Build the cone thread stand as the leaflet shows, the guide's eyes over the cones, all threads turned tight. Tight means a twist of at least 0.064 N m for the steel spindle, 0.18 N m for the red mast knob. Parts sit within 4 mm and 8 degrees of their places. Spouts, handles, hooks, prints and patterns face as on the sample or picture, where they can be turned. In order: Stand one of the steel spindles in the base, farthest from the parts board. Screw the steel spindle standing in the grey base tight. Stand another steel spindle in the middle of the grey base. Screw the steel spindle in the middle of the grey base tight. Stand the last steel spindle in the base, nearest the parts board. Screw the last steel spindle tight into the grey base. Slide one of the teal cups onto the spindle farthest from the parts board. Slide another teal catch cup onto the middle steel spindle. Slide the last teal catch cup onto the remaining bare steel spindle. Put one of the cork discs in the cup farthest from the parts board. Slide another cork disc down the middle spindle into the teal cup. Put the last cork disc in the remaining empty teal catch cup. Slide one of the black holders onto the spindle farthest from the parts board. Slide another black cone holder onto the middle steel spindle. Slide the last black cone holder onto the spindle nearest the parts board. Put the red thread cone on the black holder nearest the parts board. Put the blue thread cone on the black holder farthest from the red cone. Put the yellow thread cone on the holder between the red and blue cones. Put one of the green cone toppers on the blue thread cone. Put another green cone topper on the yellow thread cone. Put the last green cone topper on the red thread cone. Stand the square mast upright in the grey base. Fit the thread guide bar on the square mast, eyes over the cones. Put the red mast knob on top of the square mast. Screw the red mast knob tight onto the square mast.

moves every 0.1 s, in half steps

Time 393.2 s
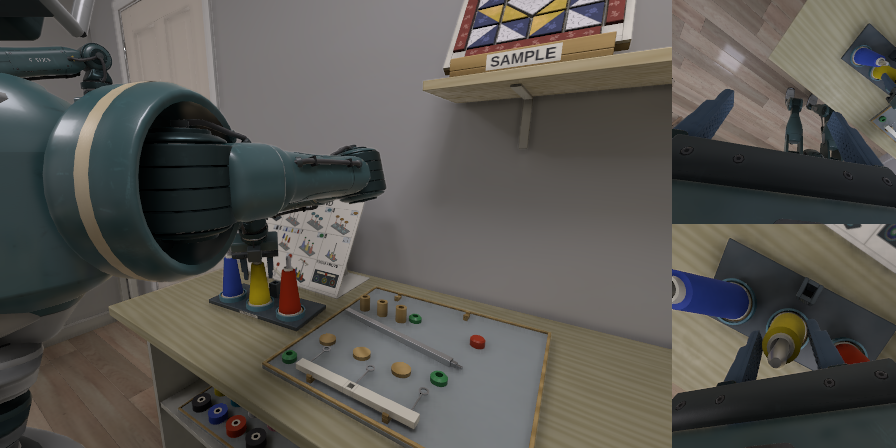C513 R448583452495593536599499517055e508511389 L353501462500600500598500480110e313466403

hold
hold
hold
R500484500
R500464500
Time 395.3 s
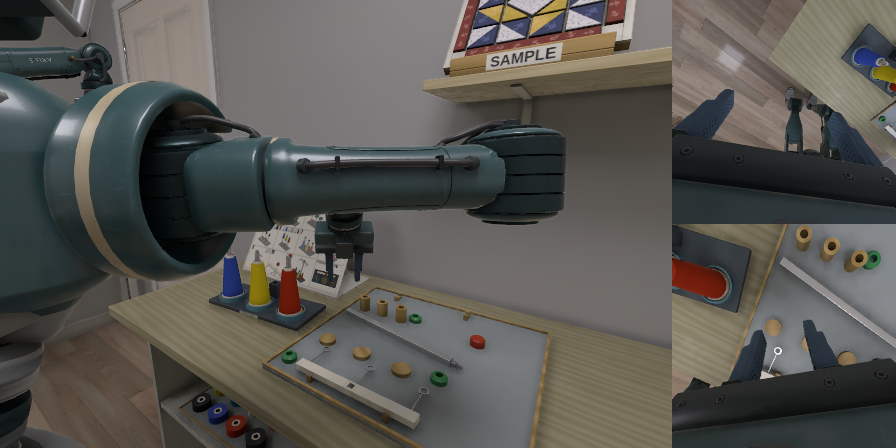C513 R505569408501594533600500499044e540507327 L353501462500600500598500480110e313466403

R582540439498508499500
R582542439498508499500
R582544439498506499500
R582544439497506500500e478512425
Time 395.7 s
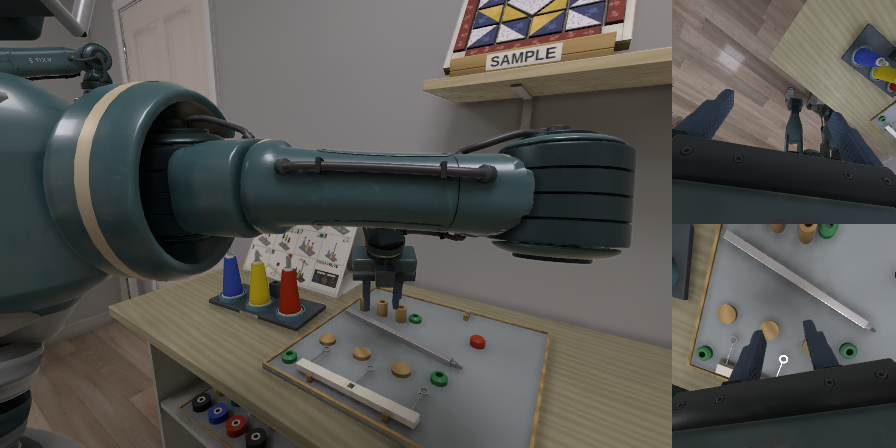C513 R523578395503595532600499494044e538510308 L353501462500600500598500480110e313466403

R581544441499508502500
R577544442500508500500
R571542446498508499500
R562536453498506499500
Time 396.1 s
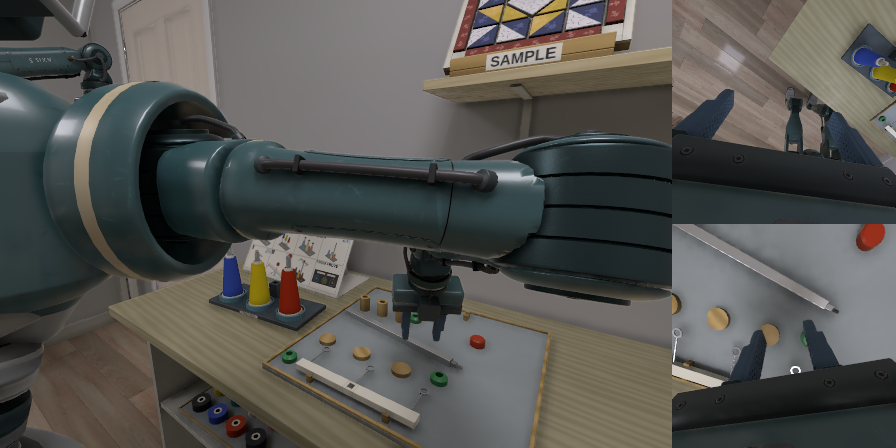C513 R539587383504595531599500488044e534511295 L353501462500600500598500480110e313466403

R546526466500504500500
R531518477
R516510488498502499500
hold
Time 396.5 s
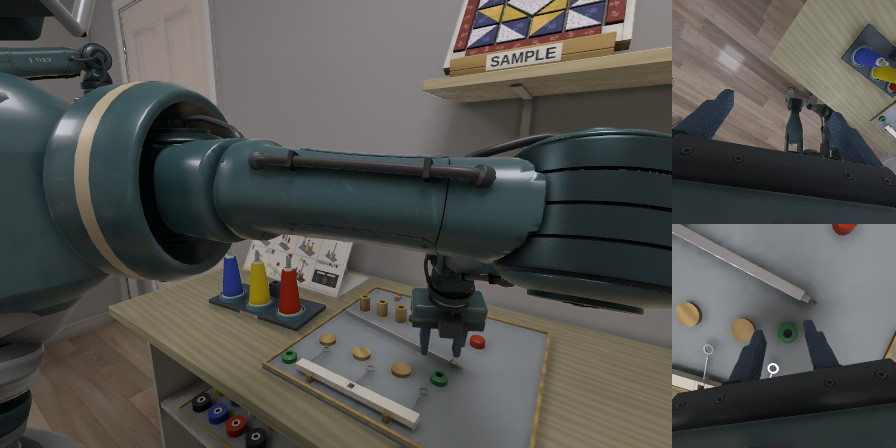C513 R545591378505595531599499486044e533511292 L353501462500600500598500480110e313466403

hold
hold
hold
R500510500
R498524499499500502500
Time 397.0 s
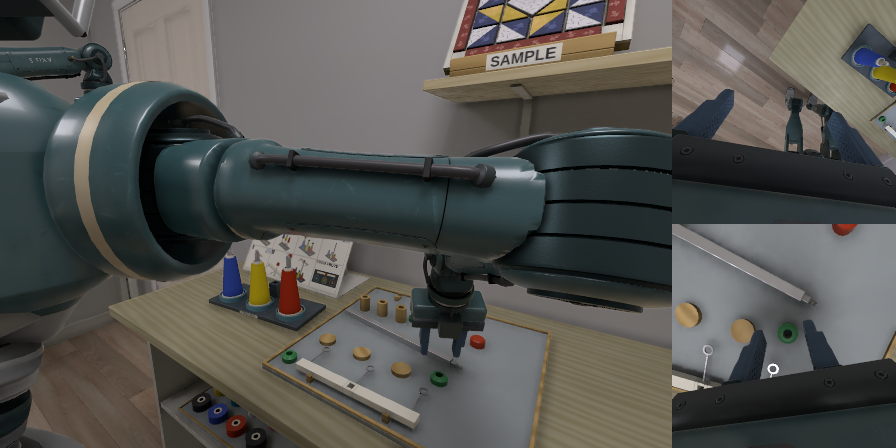C513 R545591379505595531599499486044e533510293 L353501462500600500598500480110e313466403

R498540499
R500546500e507506519
R500540500
R500530500
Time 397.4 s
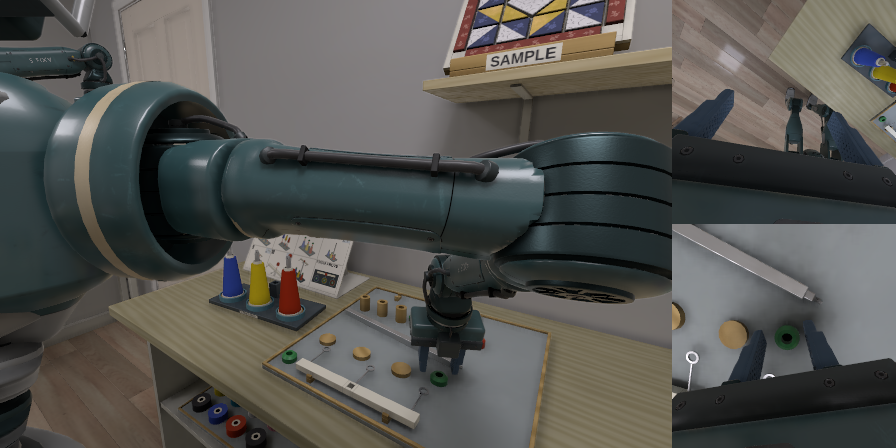C513 R545600378504595530599500486044e534511296 L353501462500600500598500480110e313466403

R498520499
R500510500
hold
hold
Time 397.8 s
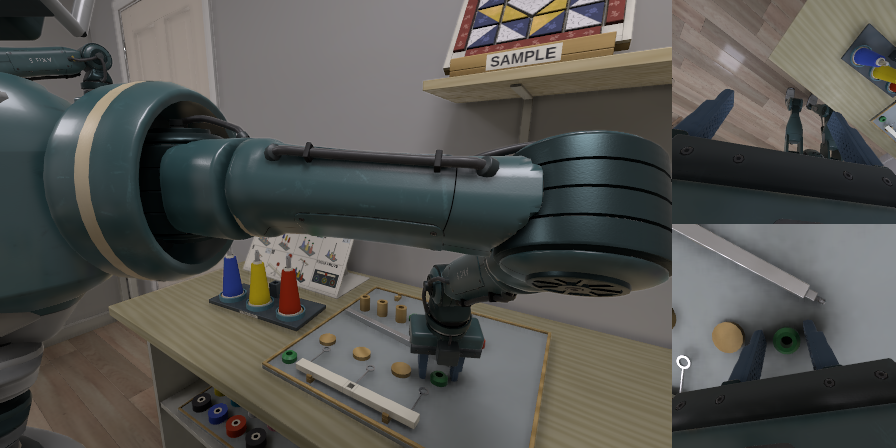C513 R544603378504595530599500486044e535511298 L353501462500600500598500480110e313466403

R500500500500500500460
R500500500500500500460
R500500500500500500460
hold
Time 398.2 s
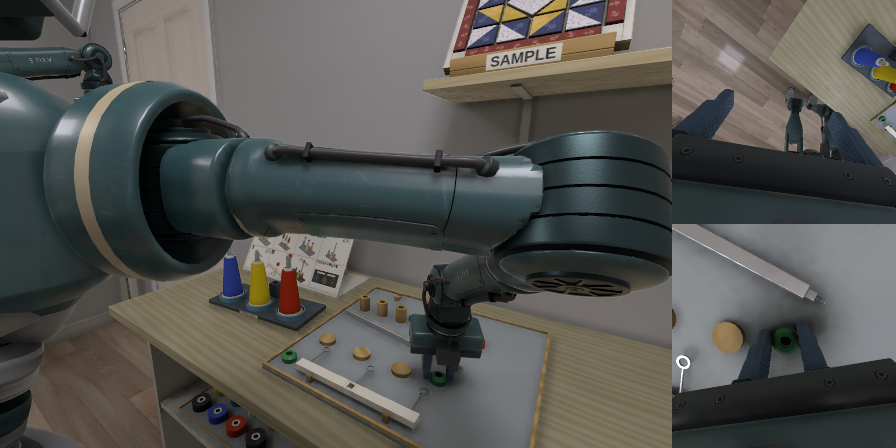C513 R544603378504595530599500486030e535511298 L353501462500600500598500480110e313466403

hold
hold
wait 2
R500488500
R499474502
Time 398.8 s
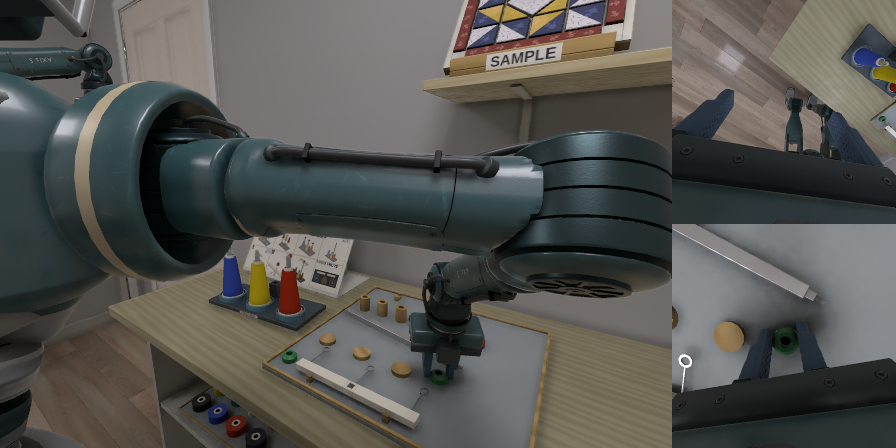C513 R544601378505595530599500486029e535511298 L353501462500600500598500480110e313466403

R488460508
R471450518
R452446530
R438446541
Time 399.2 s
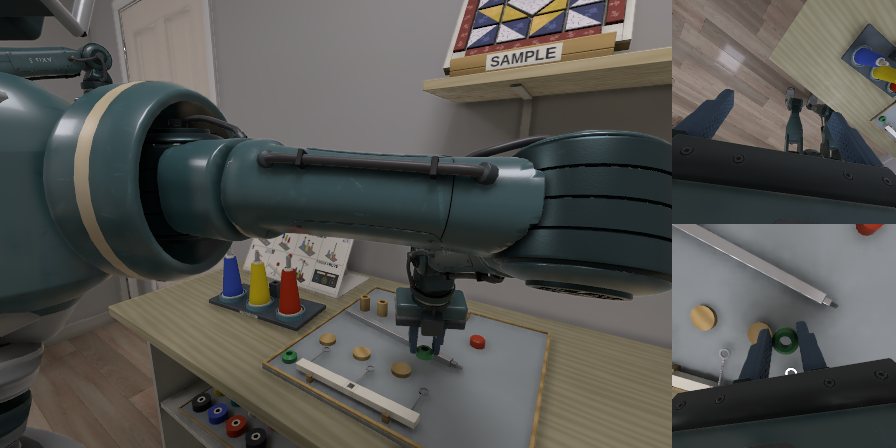C513 R537591383505595530599500486029e534511296 L353501462500600500598500480110e313466403

R424446551
R419448554
R414452555
R415456558502502501500
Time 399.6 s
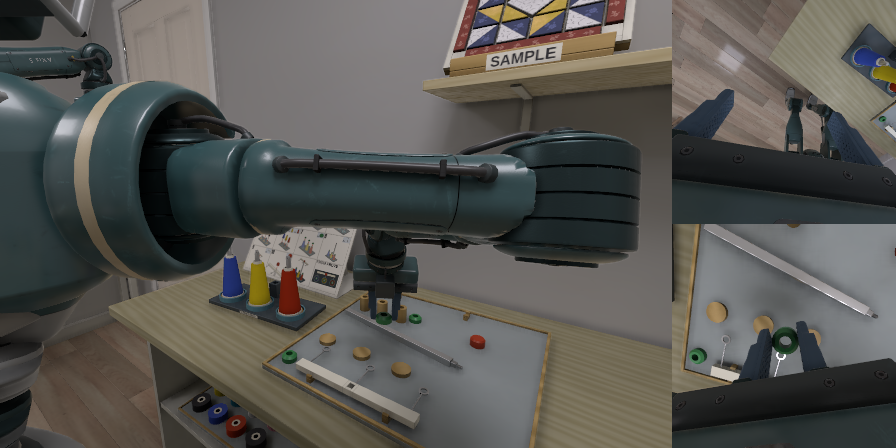C513 R519580395505595530599500486029e538510306 L353501462500600500598500480110e313466403

R415458558
R413460557
R410462557e506480606 Le502500501
R409464559
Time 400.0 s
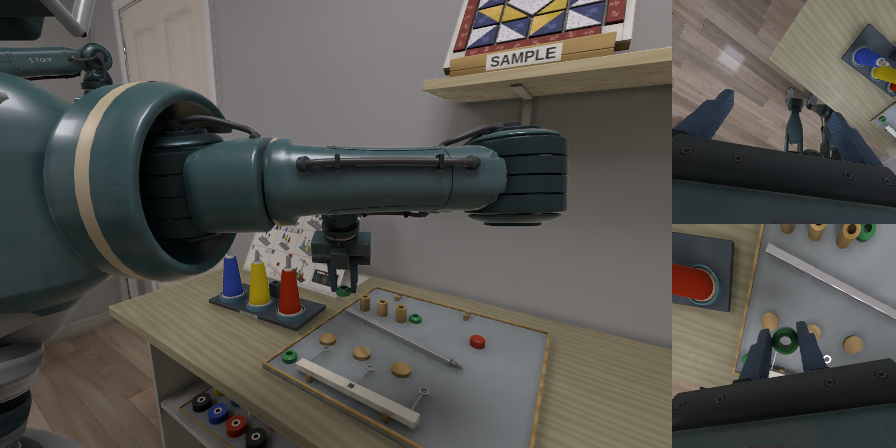C513 R500571408505595531599500485029e540507327 L353501462500600500598500480110e313466403

R412464558
R412468558499502502500
R411470560
R408472560e461474609
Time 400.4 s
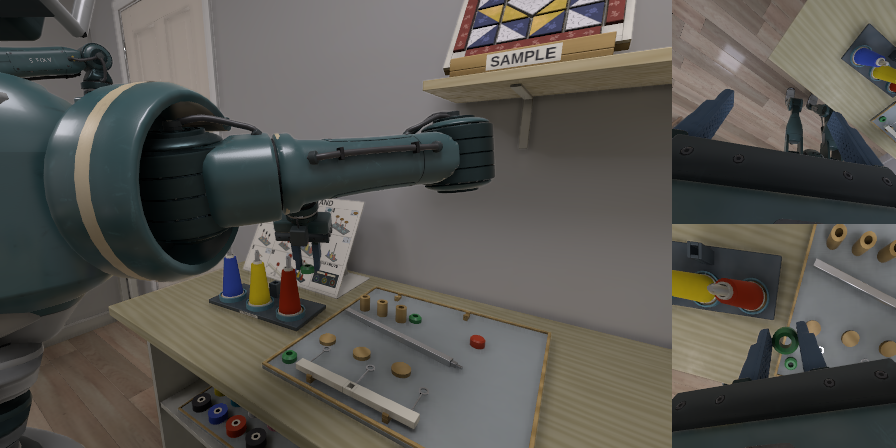C513 R481564420505595530599500484029e536502352 L353501462500600500598500480110e313466403

R408472560e448470606
R408474560502500501500
R409478559
R408480560
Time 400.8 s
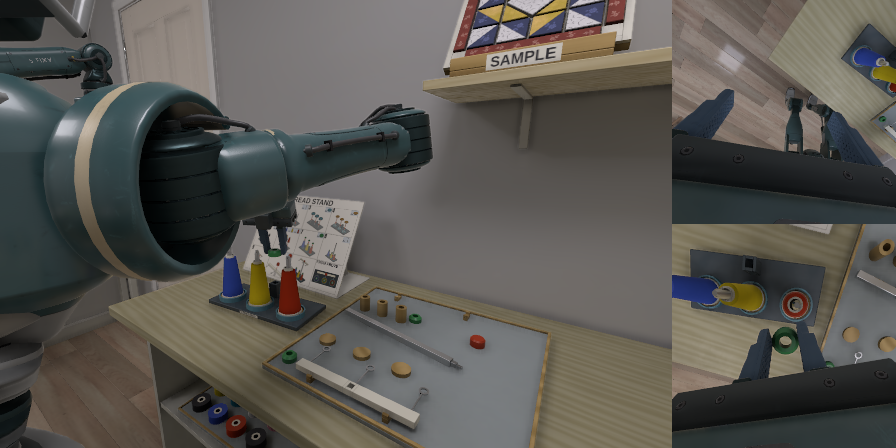C513 R461559434505595530599500484029e523497374 L353501462500600500598500480110e313466403

R406484562
R408488560
R408492560502502501500
R409498561e409496559
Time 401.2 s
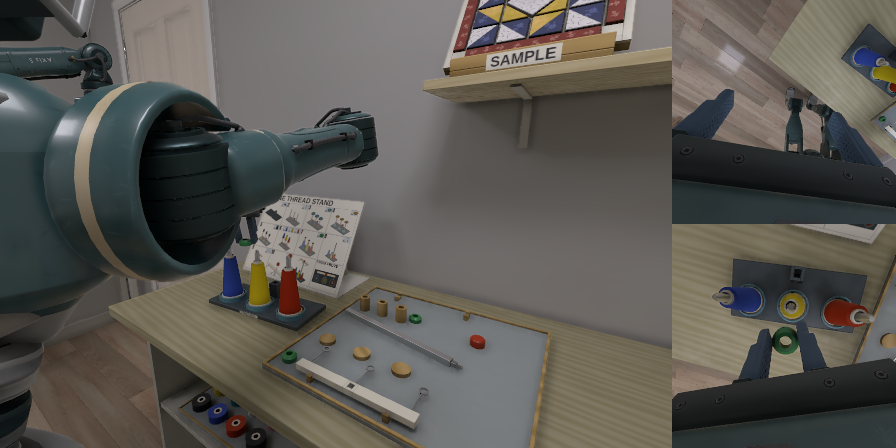C513 R441557447505595530598500483029e505496390 L353501462500600500598500480110e313466403

R417506555
R430512547
R449514535
R466512524
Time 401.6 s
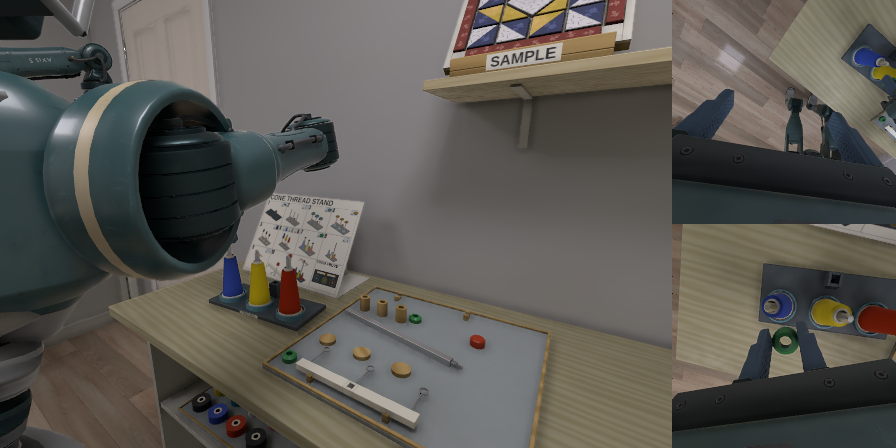C513 R427559456505595531598500483029e489498399 L353501463500600500598500480110e313465403

R485508511
R497504503500500500500
R502500501
hold
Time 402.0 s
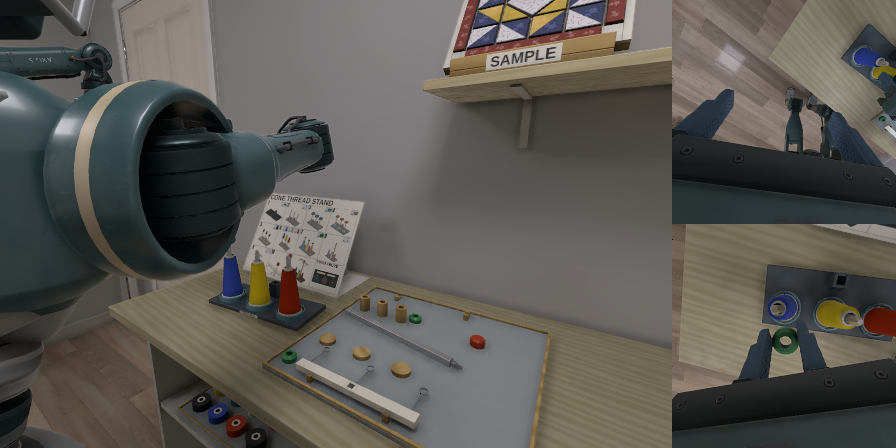C513 R426560457505595531598500483029e486498400 L353501462500600500598500480110e313465403

R500500503
R501502517
R499504534
R500506540498500499500
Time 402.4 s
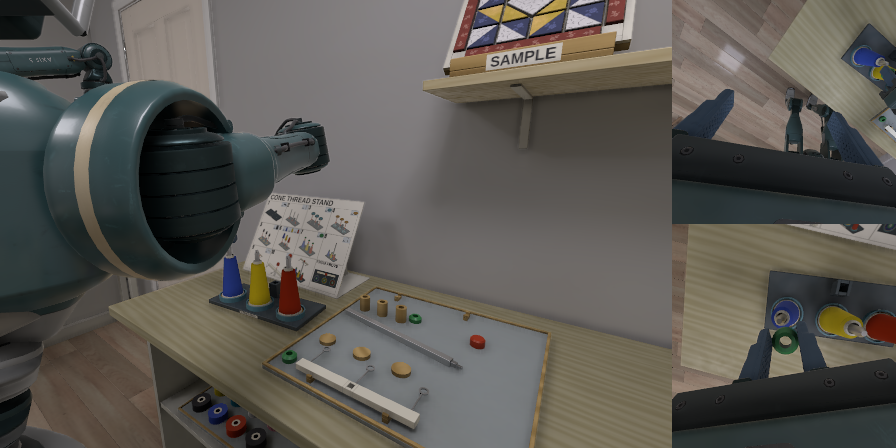C513 R426560462505595530598500483029e484499400 L353501462500600500598500480110e313465403

R501506535
R500508524
R499512513
R499516504
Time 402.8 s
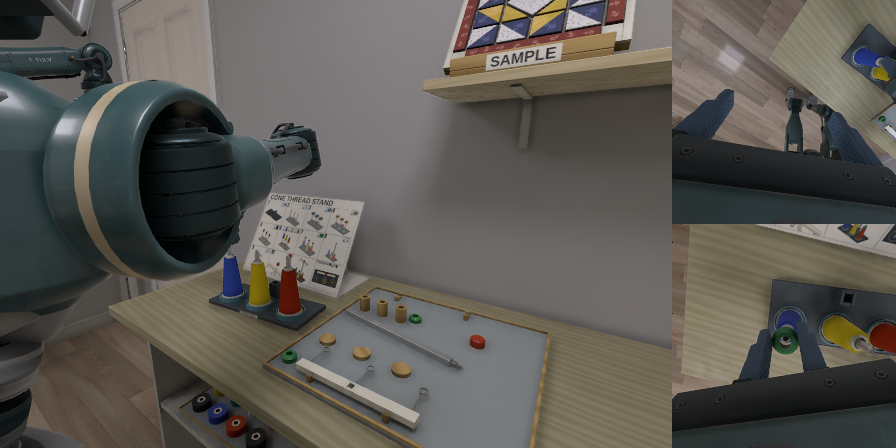C513 R426563466506595530598499483029e480501402 L353501462500600500598500480110e313465403

R502518501
R500522500
R500526500
R502534501
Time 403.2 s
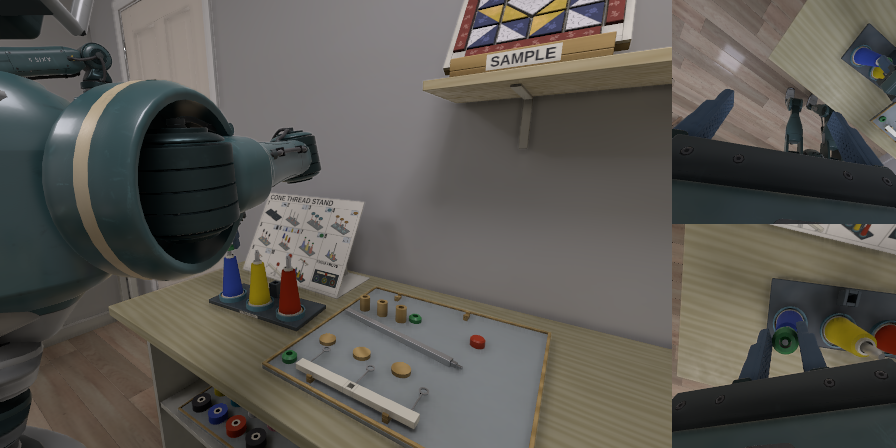C513 R426567466506595531599499483029e480503402 L353500462500600500598500480110e313465403

R502536501
R502528501
R502516501
hold
hold
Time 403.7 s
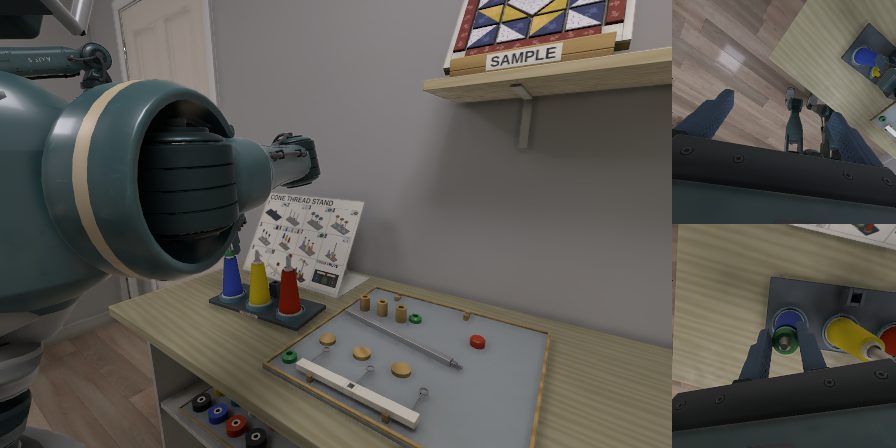C513 R426570466506595531599499483029e480505402 L353501462500600500598500480110e313465403

R502506501
R502502501500502500512
R502500501
R500500500500500500500
hold
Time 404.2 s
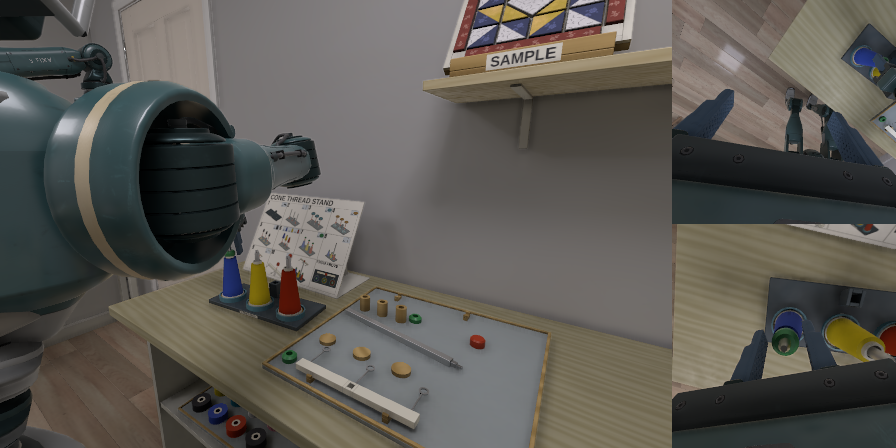C513 R426570466506595530598499482041e480505402 L353501463500600500598500480110e313466403

R501496498
R504482498
R510468498500502500500
R528454492499508502500
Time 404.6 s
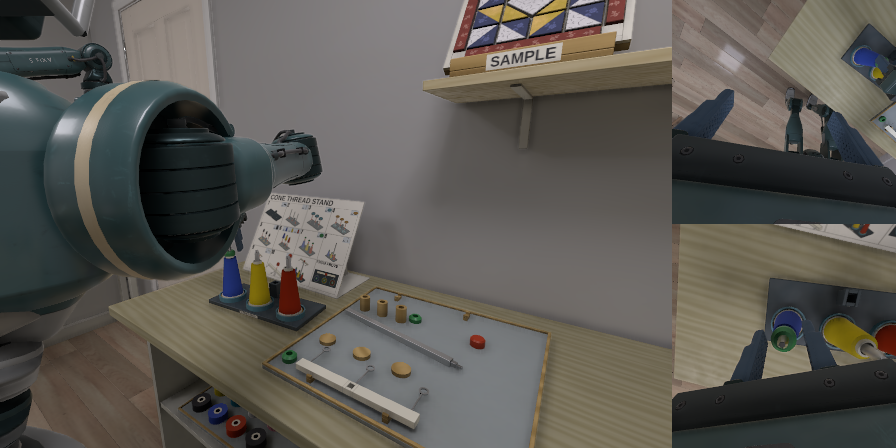C513 R427567466506595530598499482041e481503402 L353501462500600500598500480110e313465403

R553452485499512502500
R582462476497518500500
R600480470496524502503
R609496470497526500500
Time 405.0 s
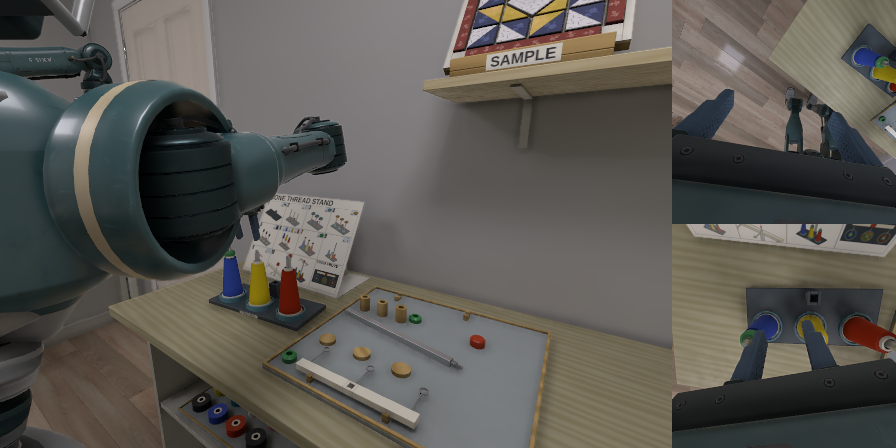C513 R443559461509596528595500469042e494499397 L353501462500600500598500480110e313466403

R610508468497526500500e577496458
R610516468497526500500e571496455
R609520470499526502500
R607524469499526502500
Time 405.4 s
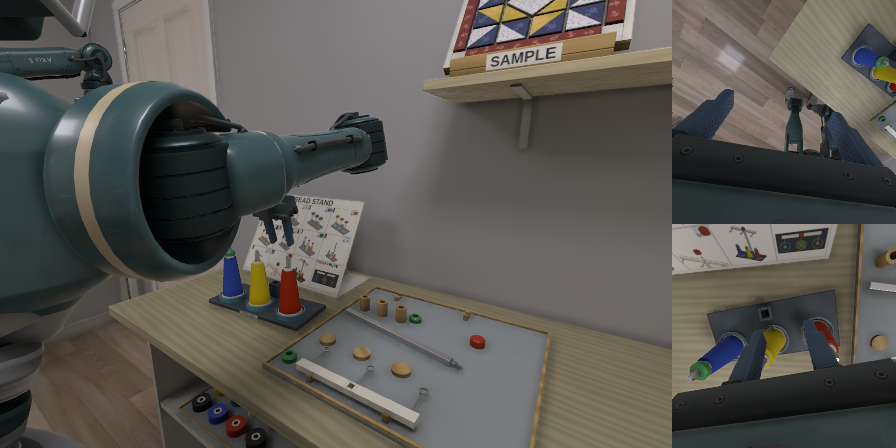C513 R467561455513596525587500451044e511499387 L353501462500600500598500480110e313466403

R607528469497526500500
R606530470498526499500
R606532470498524499500
R606534470498524499500
